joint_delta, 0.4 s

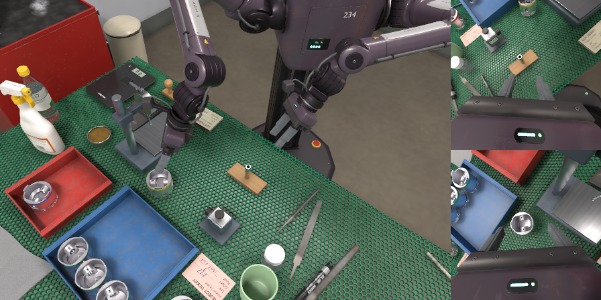R joints -18 133 0 113 -63 4 42, 427 -508 132, 11 -44 -89, -99 6 -14, 94. L joints 113 8 -105 110 -42 -3 -74, 394 -185 144, 20 -55 -81, -98 -6 -20, 45. Torso joints 598. Camera 983 -380 852, -61 5 -79, 6 100 1

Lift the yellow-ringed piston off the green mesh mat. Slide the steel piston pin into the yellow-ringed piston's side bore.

R368500559496509385378500 L376494472459594374589500
